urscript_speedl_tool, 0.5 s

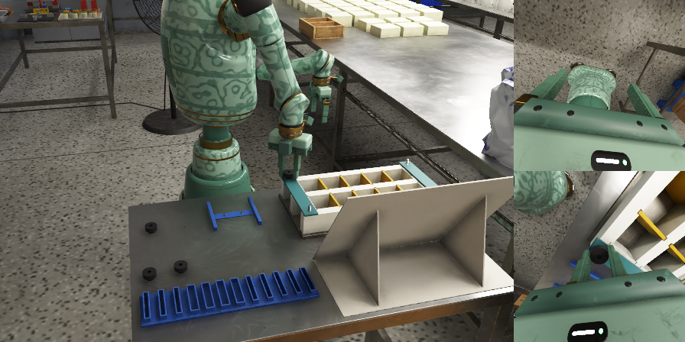R 94 656 1216, 0 100 0, 91 0 -42, 30. L 245 708 1802, 0 100 0, 24 0 -97, 110. Base. Camera 1545, 0 47 88, 100 -1 0

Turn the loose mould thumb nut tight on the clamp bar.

speedl(in_tool([0.000, -0.001, -0.002, 0.00, 0.00, -0.58]), a=5) # right
rq_move(150) # right
speedl(in_tool([0.000, 0.000, 0.000, 0.00, 0.00, 0.00]), a=5) # left
rq_move(0) # left
set_base([0.000, 0.000, 0.000])
